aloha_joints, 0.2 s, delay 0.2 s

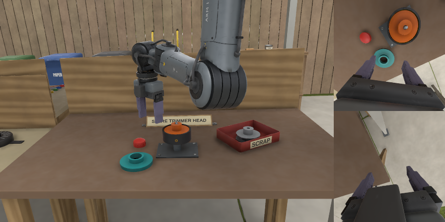R joints -20 3 -6 114 11 -95 -4, 315 -233 129, 0 0 -100, 0 -100 0, 94. L joints -13 -1 36 111 36 -102 77, 244 493 159, 0 0 -100, -53 -85 0, 73. Torso joints 667. Base. Camera -546 221 467, 91 25 -33, 24 -97 -5
[-0.234, -0.019, 0.627, 1.942, 0.628, -1.778, 1.351, 0.78, -0.344, 0.054, -0.107, 1.997, 0.189, -1.650, -0.069, 1.00, 0.667, 0.000, 0.000, 0.000]

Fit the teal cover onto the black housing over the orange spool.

[-0.128, -0.091, 0.880, 1.777, 0.598, -1.635, 1.107, 0.78, -0.344, 0.055, -0.108, 1.997, 0.189, -1.650, -0.068, 1.00, 0.667, 0.000, 0.000, 0.000]
